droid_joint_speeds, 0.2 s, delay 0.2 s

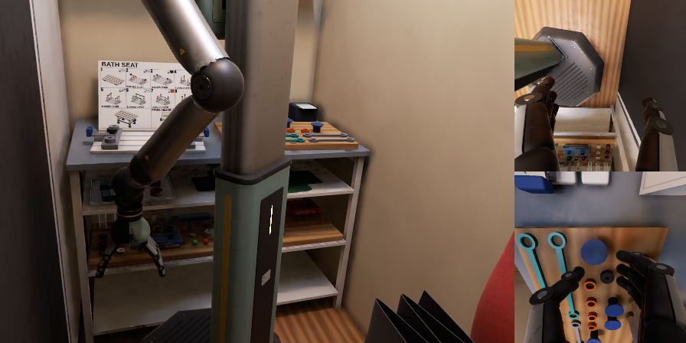R joints 52 89 -87 101 -56 -8 141, 328 -546 921, 0 -1 -100, 76 -65 0, 48, tips 0 -33 145, 23 32 146, 0 32 147, -23 32 146. L joints -49 2 0 97 0 -48 -131, 74 250 671, 0 2 -100, 66 75 2, 126, tips 0 76 145, 23 -74 147, 0 -74 147, -23 -74 147. Torso joints 903. Base. Camera -645 889 1301, 47 -81 -35, -85 -52 6

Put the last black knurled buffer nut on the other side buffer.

[-0.14, -0.04, -0.12, -0.28, 0.28, 0.15, 0.00, 0.62, 0.000, 0.000, 0.000, 0.000, 0.000, 0.000, 0.000, 0.000, 0.000, 0.000, 0.000, 0.000, 0.00, 0.00, 0.00, 0.00, -0.01, 0.00, 0.00, 0.00, 0.000, 0.000, 0.000, 0.000, 0.000, 0.000, 0.000, 0.000, 0.000, 0.000, 0.000, 0.000, 0.000, 0.000, 0.000, 0.00]
